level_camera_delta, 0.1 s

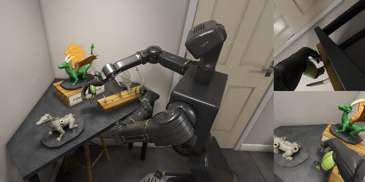R -237 636 834, -16 91 -38, -82 9 57, 40, tips 15 19 124, 23 74 125, 6 74 125, -10 40 66, -21 39 60. L 68 716 1052, -62 5 78, -78 -1 -62, 23, tips 15 -27 124, 23 -66 126, 7 -66 125, -10 -40 66, -22 -39 60. Base. Camera 771, 4 55 83, 100 -8 0

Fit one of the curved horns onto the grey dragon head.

R500500500500500500501t500500500i500501500m500500500r500500501l501500500 L490497514500501499499t500498500i500500500m500500500r500500500l500500500 B500500500
